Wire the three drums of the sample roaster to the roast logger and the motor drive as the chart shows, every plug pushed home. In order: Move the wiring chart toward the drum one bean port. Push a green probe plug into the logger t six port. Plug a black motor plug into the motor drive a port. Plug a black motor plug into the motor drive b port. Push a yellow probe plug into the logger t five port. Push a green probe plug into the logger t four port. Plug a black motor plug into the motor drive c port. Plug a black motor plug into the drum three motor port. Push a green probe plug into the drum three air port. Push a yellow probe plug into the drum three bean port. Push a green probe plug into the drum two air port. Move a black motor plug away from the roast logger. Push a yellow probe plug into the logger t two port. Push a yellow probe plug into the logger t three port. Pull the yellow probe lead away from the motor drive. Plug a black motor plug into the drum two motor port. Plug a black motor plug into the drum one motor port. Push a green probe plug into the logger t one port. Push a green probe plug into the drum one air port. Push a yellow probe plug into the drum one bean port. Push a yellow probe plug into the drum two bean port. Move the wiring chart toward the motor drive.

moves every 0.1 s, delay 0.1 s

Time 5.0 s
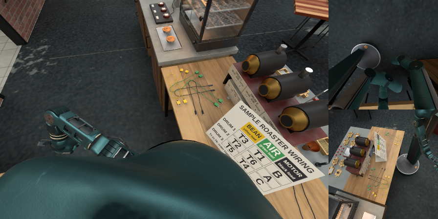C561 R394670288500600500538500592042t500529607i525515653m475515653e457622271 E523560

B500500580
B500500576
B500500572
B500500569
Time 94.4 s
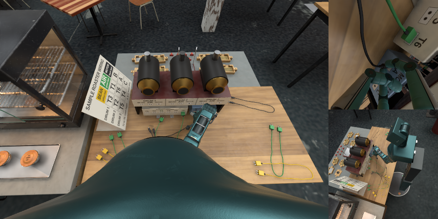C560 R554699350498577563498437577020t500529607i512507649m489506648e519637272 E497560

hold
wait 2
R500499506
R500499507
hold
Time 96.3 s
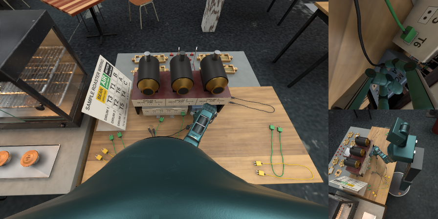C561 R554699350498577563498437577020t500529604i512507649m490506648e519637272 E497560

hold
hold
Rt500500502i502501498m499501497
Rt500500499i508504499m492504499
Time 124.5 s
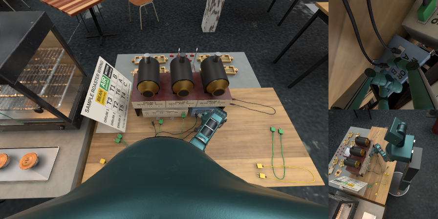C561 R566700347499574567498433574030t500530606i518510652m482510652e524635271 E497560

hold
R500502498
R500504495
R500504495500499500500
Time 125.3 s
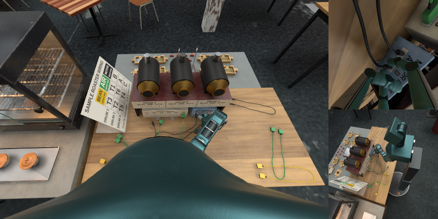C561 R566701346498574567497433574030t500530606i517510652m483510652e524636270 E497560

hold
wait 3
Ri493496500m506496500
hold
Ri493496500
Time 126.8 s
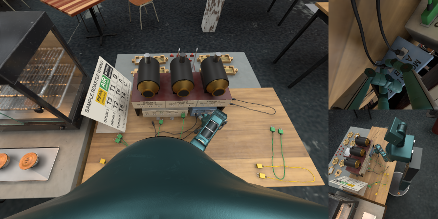C561 R566701346498574567497433574022t500530607i513507654m488507654e524636270 E497560

hold
hold
Ri487492493
Ri484491492m513493492
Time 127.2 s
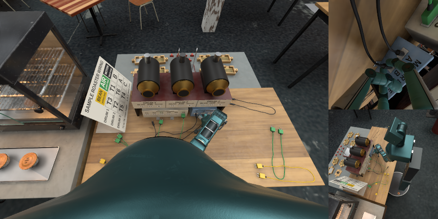C561 R566701346498574567497433574022t500530606i514508654m490506653e524636270 E497560

hold
hold
hold
Rt500500499
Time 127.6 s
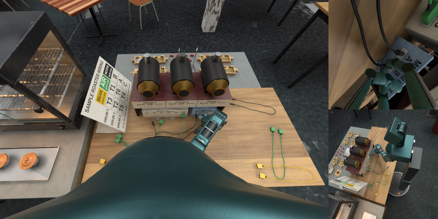C561 R566701346498574567497433574022t500530606i513508654m489506653e524636270 E497560

hold
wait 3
R502498501
R503496501
hold
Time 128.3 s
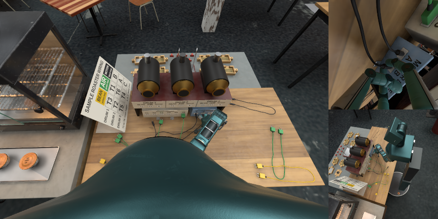C561 R566700346498574567497433574022t500530606i513507654m489506653e525636270 E497560

R502498503
R501499505
R501499507
R502498508
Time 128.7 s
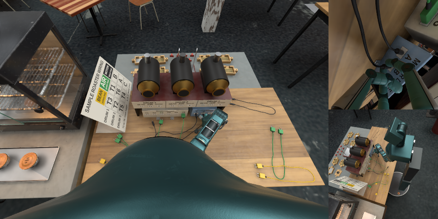C561 R566700346498575567497433575021t500530606i513507654m489506653e525635271 E497560

R502498510
R501498511
R501499510
R501498510t500500501
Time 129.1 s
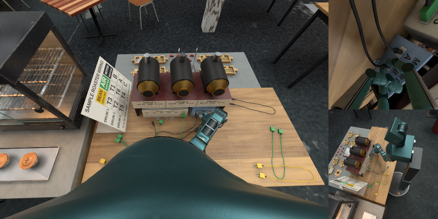C560 R566700348498575566497434575021t500530605i513508654m491505651e525635273 E497560

R501498511
R501498512
R501498513
Rt500499498
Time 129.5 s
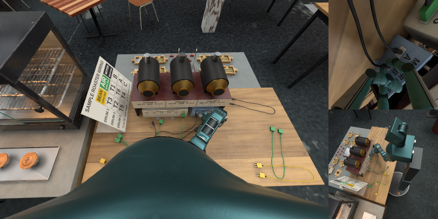C560 R566700349498575566498434575021t500530607i514508654m491505651e526634274 E497560

R501498511
R501499507
R501499502
R501499502
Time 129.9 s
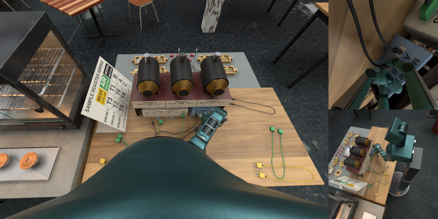C560 R566700348498575567497433575020t500529604i514508654m491505651e525635273 E497560

hold
hold
hold
Rt500501502i499500500m495503499
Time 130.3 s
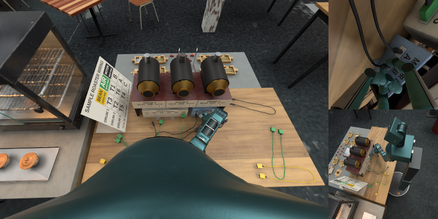C561 R566700348498574567497433574020t500529605i514508655m491505651e525635272 E497560

Rm492504499
Rt500500499
Rm492505499
Ri498499499m496503500
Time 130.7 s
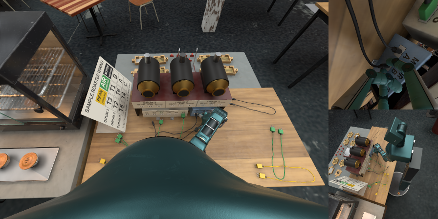C561 R566700348498574567497433574027t500529605i515509655m483510650e525635272 E497560

Rm499501501
R500500499i497498498
Rt500500501m502499501
Ri496498498
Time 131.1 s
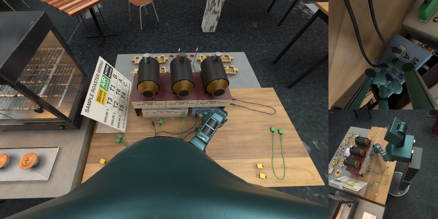C561 R566700348498574567497433574027t500529604i514508654m482510651e525635272 E497560

Rt500501502
hold
R501500499i497498499
Ri498499500
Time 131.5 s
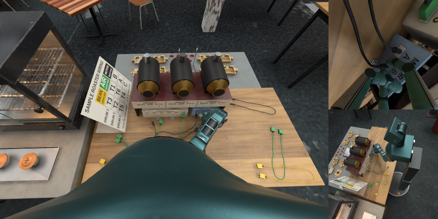C561 R566700348498574567497433574027t500530606i514508654m483510651e525635272 E497560

hold
Ri498499500
hold
R500501499
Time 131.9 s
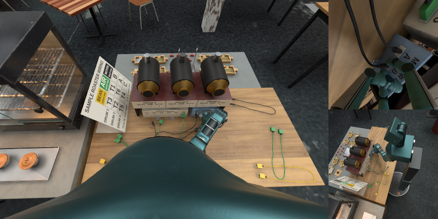C561 R566700348498574567497433574027t500530606i514508655m483510651e525635272 E497560

R499502496i498499498
R499503494
R499503495i498499498
R499501497
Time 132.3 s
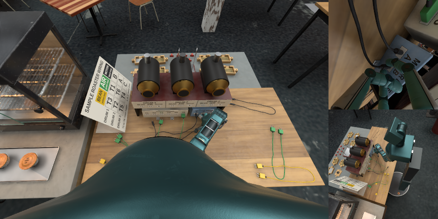C561 R566701346498574567497433574027t500530606i513508654m483510651e524636271 E497560

Ri500500499
Ri501501501
Ri502501502
Ri502501503
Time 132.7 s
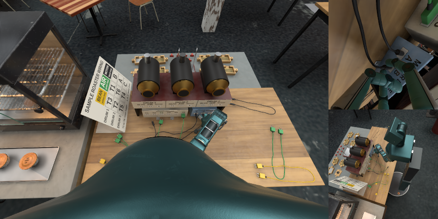C561 R566701346498574567497433574027t500530606i514508654m483510651e524636270 E497560

R500500500i501500501
Ri501500498
Ri498499497m506497501
Ri495497497m507496501
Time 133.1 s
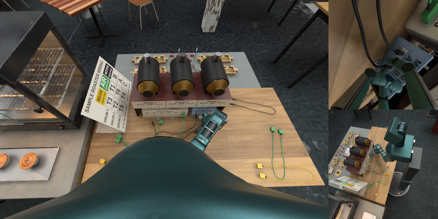C561 R566701346498574567497433574028t500530606i515509654m483510651e524636270 E497560

hold
Ri495497499
Ri493496498m506497499
Ri490494496m508495498
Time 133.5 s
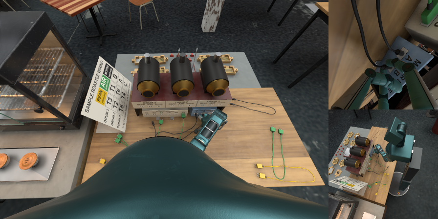C561 R566701346498574567497433574023t500530606i513507654m487507653e524636270 E497560

Ri488493495m510494497
R500501500i487492493m511494495
Ri486492491m512493493
hold
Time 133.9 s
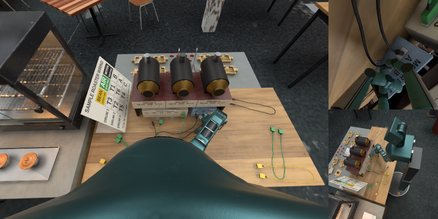C561 R566701346498574567497433574022t500530606i512507654m488507654e524636270 E497560

hold
Rm513492492
Ri484490490m515491491
hold
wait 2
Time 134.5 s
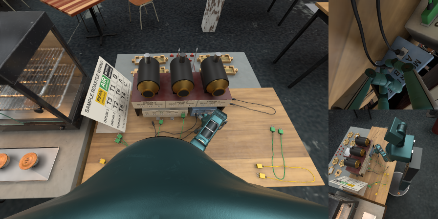C561 R566701346498574567497433574022t500530606i512507653m488507653e524636270 E497560

hold
Rt500499498
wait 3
R500498500
R501497500
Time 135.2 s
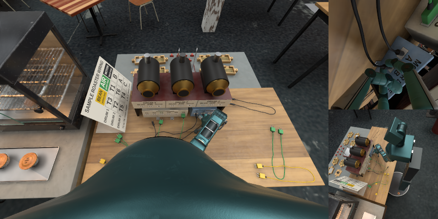C561 R566701346498574567497433574021t500529604i512507653m488507653e524636270 E497560

hold
R501498501
R500499503
R500499505
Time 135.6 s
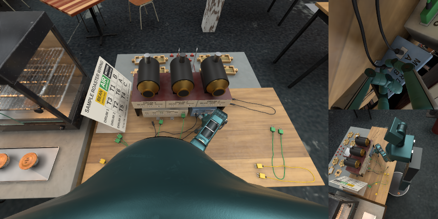C561 R566700346498574567497433574021t500529605i512507653m488507653e524636271 E497560

R500499507
R501498509
R501498510
R501498512
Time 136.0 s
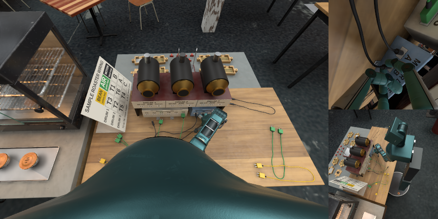C560 R566701347498575566498434575021t500529604i512507653m489506653e525635273 E497560

R501498512
R501498513t500500501
R501498514
R500498512t500501502
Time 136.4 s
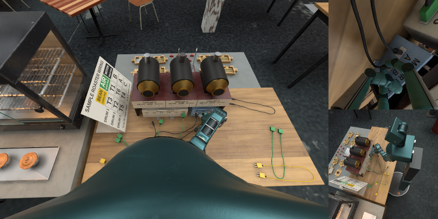C560 R566701349498575566498434575020t500529605i512507653m489507653e525634274 E497560

R500498511
hold
R500499506
R500499502
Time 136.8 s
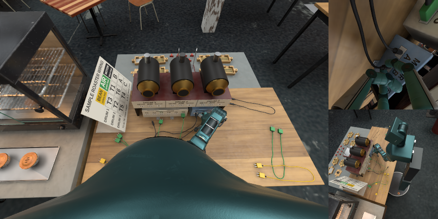C560 R566700349498575566498434575021t500530607i512507652m488507653e525635274 E497560

R500499501
hold
hold
hold
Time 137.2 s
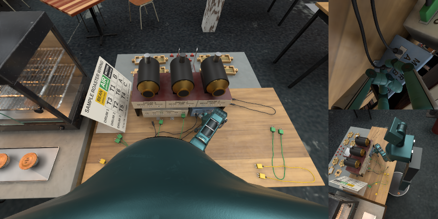C561 R566700347498575567497433574022t500530607i512507653m488507653e525635272 E497560

Ri508504499m492505500
Rm492504499
Ri508504499m492504499
Ri509505500m491505500
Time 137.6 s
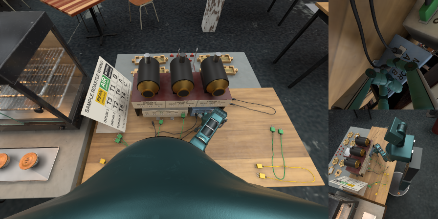C561 R566700348498574567497433574032t500530607i519511651m481511652e525635272 E497560

Rt500499498i509505501m492505500
Ri506503501m495503500
Rm498501500
hold
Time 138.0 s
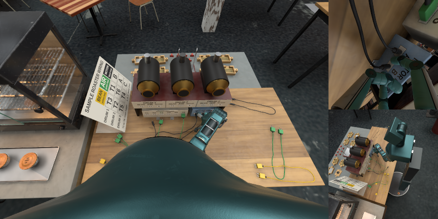C561 R566700348498574567497433574042t500529605i525515652m475514652e525635272 E497560

hold
R500496498t500500501
R500492495
R498489491500498500500t500501501
R495489487500494500500t500500501
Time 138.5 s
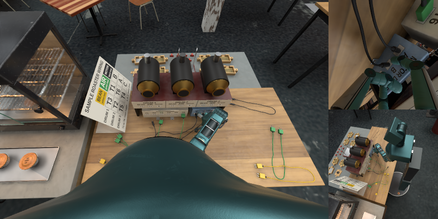C561 R566697346498574567496433574042t500529606i525515652m475514652e524636270 E497560

R490490481500489500500t500500501
R485492475500485500500
R479496468500480500500
R474499463499476500500
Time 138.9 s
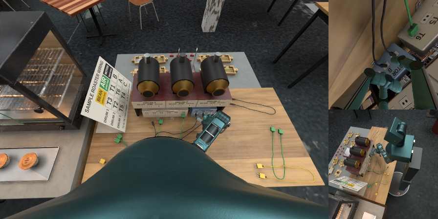C561 R558694333481574564478433571042t500529607i525515652m475514652e520639263 E497560

R471501460499473500500
R469502459499472500500
R471502462499474500500
R474502466499476500500
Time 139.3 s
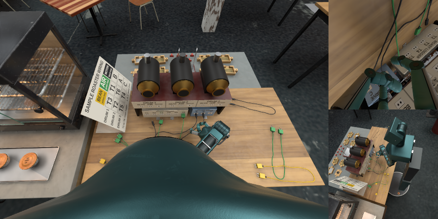C561 R545694317459575551452434558042t500529607i525515652m475514652e513643254 E497560

R479502472499480500500
R483502477500484500500
R487501483500488500500
R490501488500491500500
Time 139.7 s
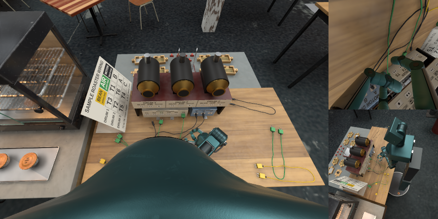C561 R538695307449576541440435547042t500529607i525515652m475514652e508644249 E497560

R494500492500494500500
R496500495500496500500
R498500497
hold
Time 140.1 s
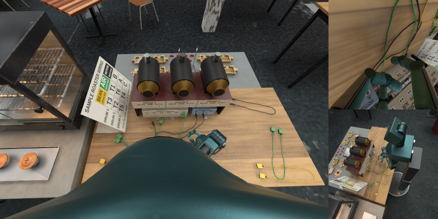C561 R536695305447576538438435544042t500529607i525515652m475514652e506644247 E497560

hold
hold
B499500499
B493500492
B481500479
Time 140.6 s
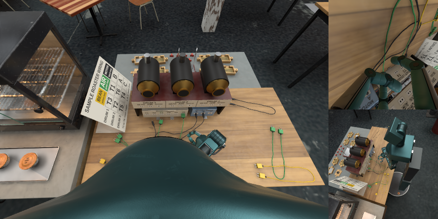C561 R536695304447576538438435544042t500529607i525515652m475514652e506644247 E497560

B468501462
B456502448
R502498494 B446503437
B439504431
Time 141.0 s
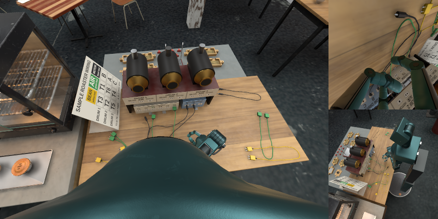C561 R536695305447576538438435544042t500529607i525515652m475514652e505644250 E497560

B435504427
B435504427
B438504430
B445504436
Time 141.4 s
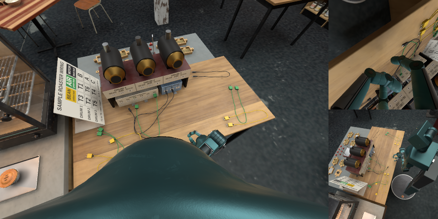C560 R537695305447576538438434544042t500529607i525515652m475514652e506644251 E497560

B454503447
B465502462
B478501477
R498501504
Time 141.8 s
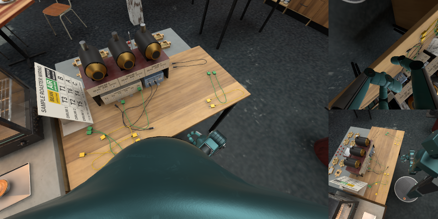C560 R536695306447575539438434543042t500529607i525515652m475514652e506644249 E497560

B505500498
B518500499
B530500496
R500501503 B540500495
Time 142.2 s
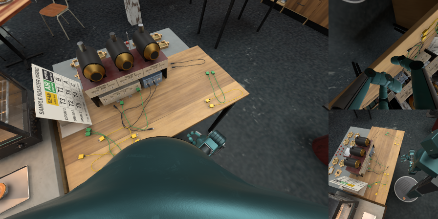C560 R536695306447576539438434544042t500529607i525515652m475514652e506644249 E497560

B549500493
B557500493
B563500493
B567500493
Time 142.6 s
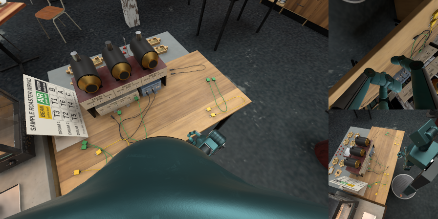C560 R536695305447576538438435544042t500529607i525515652m475514652e506644248 E497560

B569500493
B569499493
B566499493
B560500495
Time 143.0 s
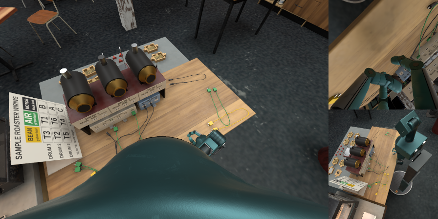C561 R536695305447576538438435544042t500529607i525515652m475514652e507644247 E497560

R500500499 B553500497
B545500496
B536500496
B525500498
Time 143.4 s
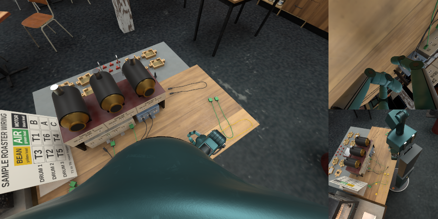C561 R536695305447576538438435544042t500529607i525515652m475514652e507644246 E497560

B513500499
hold
hold
hold
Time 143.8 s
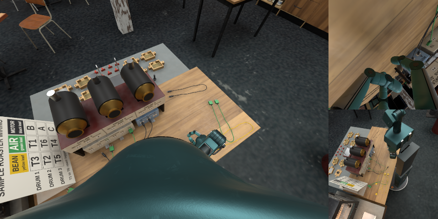C561 R536695305447576538438435544042t500529607i525515652m475514652e506644248 E497560

hold
hold
hold
hold
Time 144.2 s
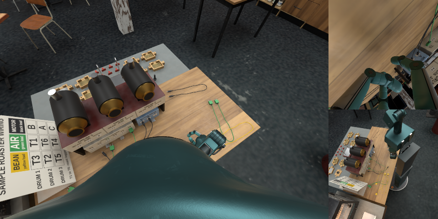C561 R536695305447576538438435544042t500529607i525515652m475514652e506644247 E497560

hold
hold
hold
R505500502500497499500
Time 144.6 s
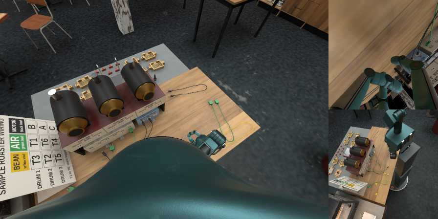C561 R536695305447576538438435544042t500529607i525515652m475514652e506644248 E497560

R511500503499493499500
R518500505498488498500
R523501506498484497500
R530501508498479496500
